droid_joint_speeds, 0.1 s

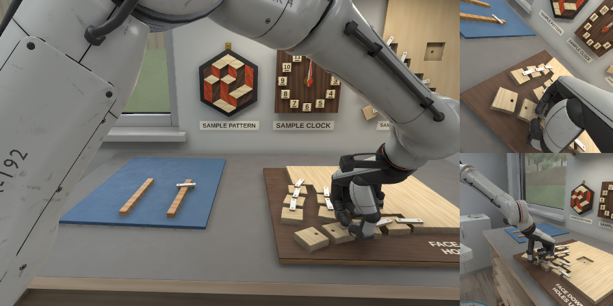R joints 81 29 90 24 64 -112, 275 -585 33, -4 -2 -100, 99 -17 -3, 3, tips 25 48 155, 26 83 154, 9 62 105, -14 57 94, -30 55 85. Torso joints 525. Base. Camera -145 -185 389, 90 -28 -32, -30 -95 -1

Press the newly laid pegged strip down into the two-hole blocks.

[-0.01, -0.01, -0.01, -0.01, 0.01, 0.01, 0.97, 0.000, 0.000, 0.000, 0.000, 0.000, 0.000, 0.000, 0.000, 0.000, 0.000, 0.000, 0.000, 0.000, 0.000, 0.000, -0.003, 0.000, 0.000, 0.00]
